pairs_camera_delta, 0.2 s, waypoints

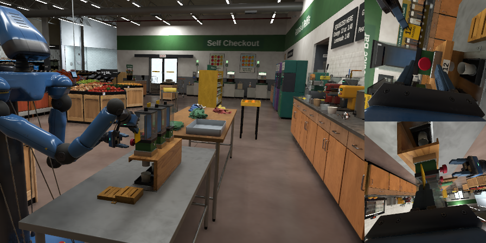R -235 44 1382, 25 48 84, -95 -6 32, 2. L -322 113 1564, 82 12 -56, -2 98 18, 51. Base. Camera 634, 3 -98 -18

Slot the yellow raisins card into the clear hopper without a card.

R: position x=+0 y=+0 z=+0 grip=-2 | L: position x=+0 y=+0 z=+0 rotation rx=+0.1 ry=+0.0 rz=+0.1 | base forward=-5 left=-14 turn_left=+0.6
